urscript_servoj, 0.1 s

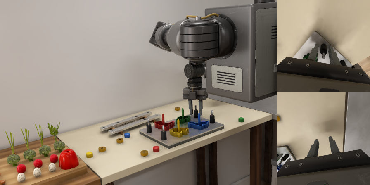R joints 99 33 -122 84 -64 11 -43, 580 -320 932, 0 0 -100, 8 -100 0, 34. L joints 91 -18 -119 71 -63 10 -58, 480 -92 881, 0 0 -100, -86 -50 0, 34. Torso joints 788. Base. Camera -558 850 1347, 83 -50 -24, -53 -84 -8
servoj([1.7355, 0.5719, -2.1340, 1.4661, -1.1126, 0.1857, -0.7571]) # right
rq_move(177) # right
servoj([1.5905, -0.3195, -2.0709, 1.2356, -1.0934, 0.1764, -1.0196]) # left
rq_move(175) # left
set_torso([0.788])
set_base([0.000, 0.000, 0.0000])

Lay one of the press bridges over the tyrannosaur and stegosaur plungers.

servoj([1.6026, -0.3168, -2.0618, 1.2461, -1.1001, 0.1802, -1.0141]) # left
set_base([0.000, 0.000, 0.0001])
